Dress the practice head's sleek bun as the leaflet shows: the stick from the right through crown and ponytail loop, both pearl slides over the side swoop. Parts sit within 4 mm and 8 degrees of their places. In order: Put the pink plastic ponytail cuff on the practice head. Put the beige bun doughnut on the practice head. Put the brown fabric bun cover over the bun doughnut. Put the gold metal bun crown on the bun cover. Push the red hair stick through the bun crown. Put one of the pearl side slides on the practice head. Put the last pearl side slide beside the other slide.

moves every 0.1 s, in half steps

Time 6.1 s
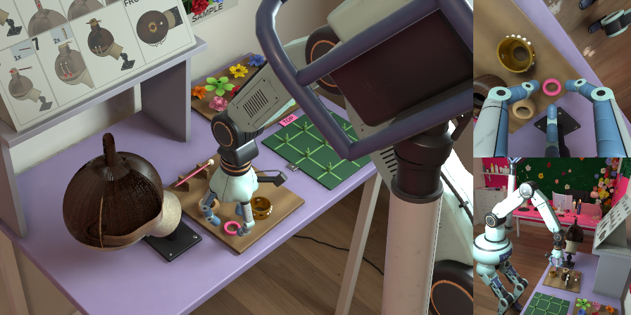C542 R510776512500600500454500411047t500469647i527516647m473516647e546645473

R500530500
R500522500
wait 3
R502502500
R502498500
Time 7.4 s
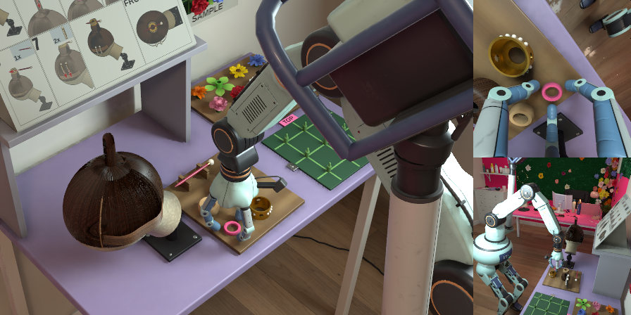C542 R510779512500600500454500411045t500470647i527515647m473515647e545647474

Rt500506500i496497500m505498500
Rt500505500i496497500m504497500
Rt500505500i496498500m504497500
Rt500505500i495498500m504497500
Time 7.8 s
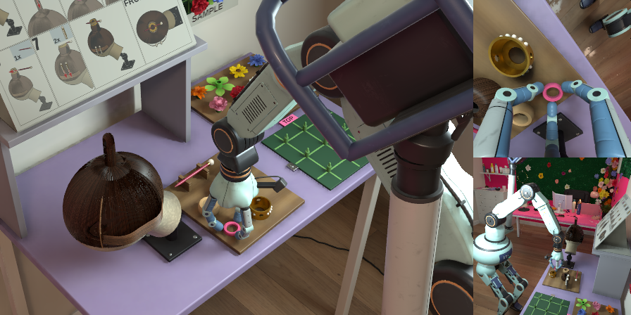C542 R510779512500600500454500411033t500477647i522512647m478513647e545647474

Rt500502499i497499499m502499499
Rt500505498i494496497m506497497
hold
Rt500504498
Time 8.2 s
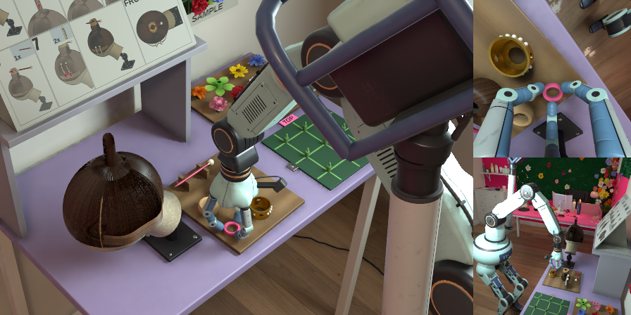C542 R510779512500600500454500411031t500478647i521512646m479512646e545647474

Ri495497498
hold
hold
R500480498
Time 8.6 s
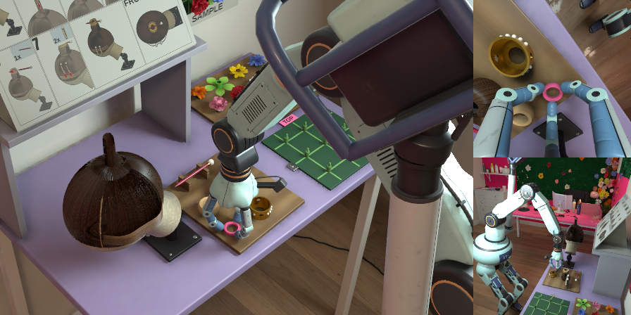C542 R510779512500600500454500411031t500477646i521512646m479512646e545647474

R500458498
R500440500
R498428500
R496414501
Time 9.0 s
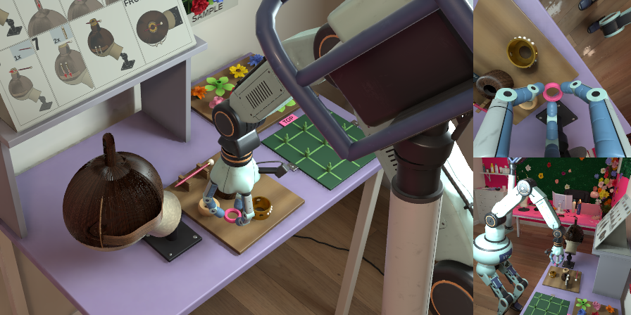C542 R510767512500600500454500411031t500477646i521512646m479512646e549639470

R494404499
R489398496
R484396493
R476398490
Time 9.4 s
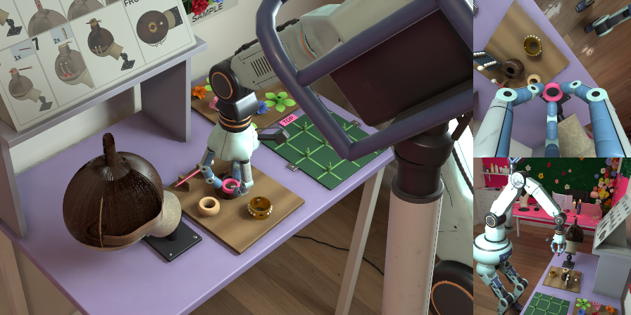C542 R508744511500600501454501411031t500477646i521512646m479512646e556629461

R467400486500498500500
R460402483
R456406482
R452408481
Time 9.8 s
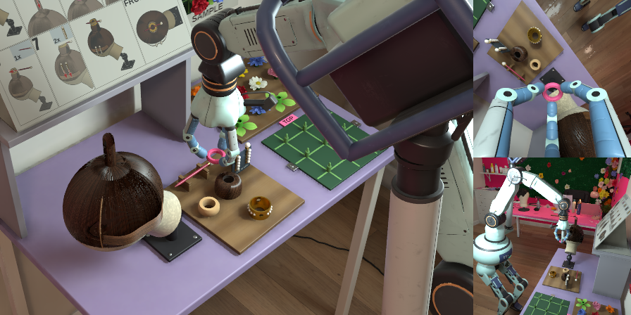C542 R499722507500600501455501411031t500477646i521512646m479512646e559625454

R449412479
R447410478
R447412476
R439418471
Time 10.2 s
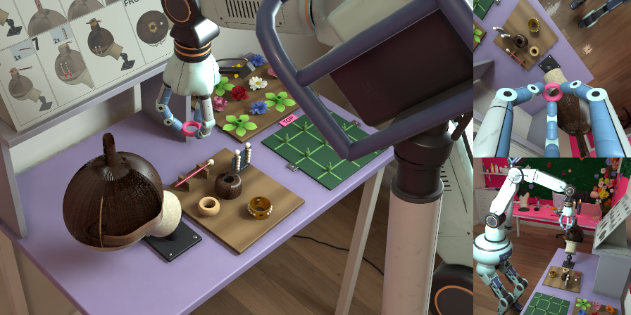C542 R488702502500600501455501411031t500477646i521512646m479512646e557624451

R432430464
R425448457
R419462450
R423480449
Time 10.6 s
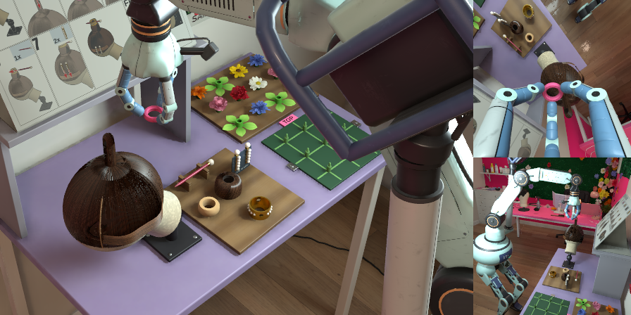C542 R472689493500600501454501411031t500477646i521512646m479512646e547629450

R428496451498500500500
R439504459
R453506468
R476506482
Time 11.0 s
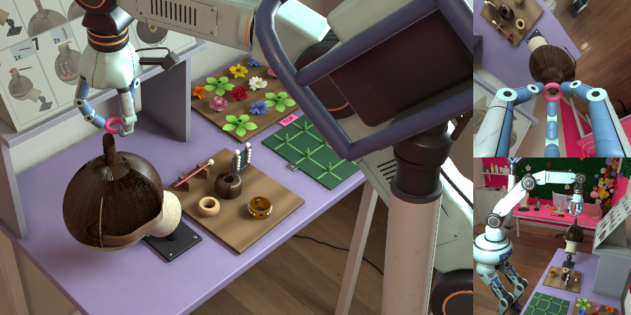C542 R459689484501600501454501411031t500477646i521512646m479512646e537636449

hold
R500500500
hold
R498500502
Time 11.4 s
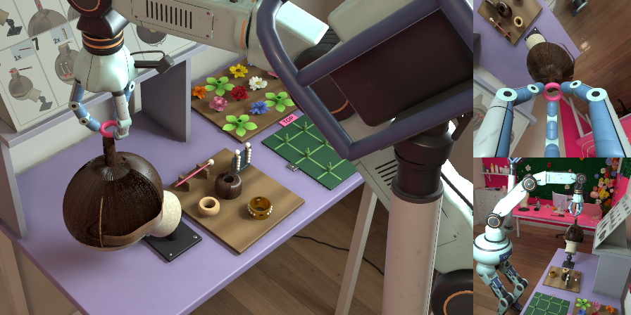C542 R458689483500600500454500411031t500477646i521512646m479512646e537636449

R493502505
R487506509
R491514506
R496518503
